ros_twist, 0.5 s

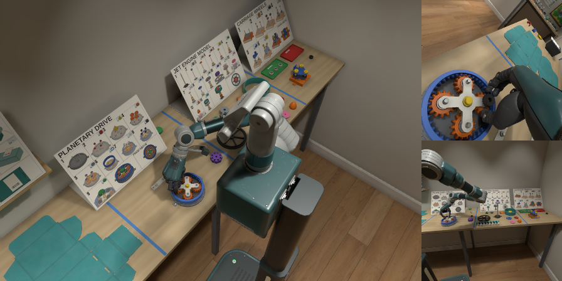R 396 -36 65, 2 2 -100, -19 98 1, 33, tips 15 23 124, 24 71 126, 6 71 125, -10 41 65, -22 40 58. Base. Camera -150 525 1351, 34 -51 -79, -83 -56 0

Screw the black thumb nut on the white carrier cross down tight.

twist: {linear: {x: -0.002, y: 0.017, z: 0.002}, angular: {x: -0.02, y: 0.04, z: 0.01}}
gripper: {position: 0.033}
thumb: {thumb_x: 0.000, thumb_y: 0.000, thumb_z: 0.000}
index: {index_x: 0.000, index_y: 0.000, index_z: 0.000}
middle: {middle_x: 0.000, middle_y: 0.000, middle_z: 0.000}
ring: {ring_x: 0.000, ring_y: -0.002, ring_z: -0.001}
little: {little_x: 0.001, little_y: -0.002, little_z: 0.003}
cmd_vel: {linear: {x: 0.000, y: 0.000}, angular: {z: 0.000}}
